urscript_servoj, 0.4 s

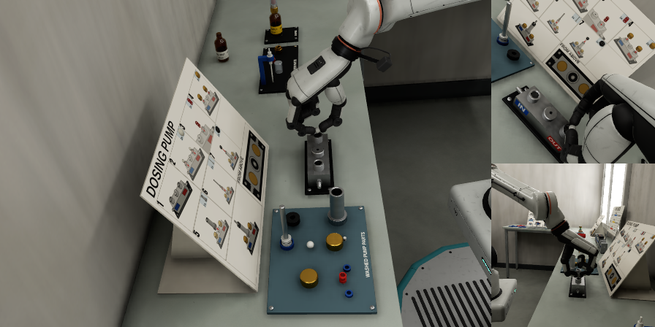R joints 37 -12 123 21 52 -76, 481 -190 61, 0 0 -100, 100 8 0, 1, tips 25 49 154, 26 78 157, 9 64 89, -15 60 80, -31 59 73. Torso joints 353. Camera 636 726 793, 1 -76 -65, -99 10 -14
servoj([0.6530, -0.2020, 2.1522, 0.3749, 0.9028, -1.3279])
rq_move(254)
set_thumb([0.025, 0.049, 0.154])
set_index([0.026, 0.078, 0.157])
set_middle([0.009, 0.064, 0.089])
set_ring([-0.015, 0.060, 0.080])
set_little([-0.031, 0.059, 0.073])
set_torso([0.353])

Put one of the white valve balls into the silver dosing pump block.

servoj([0.6506, -0.1975, 2.1621, 0.3882, 0.8870, -1.3323])
set_thumb([0.025, 0.053, 0.152])
set_index([0.027, 0.074, 0.154])
set_middle([0.009, 0.063, 0.090])
set_little([-0.030, 0.059, 0.073])
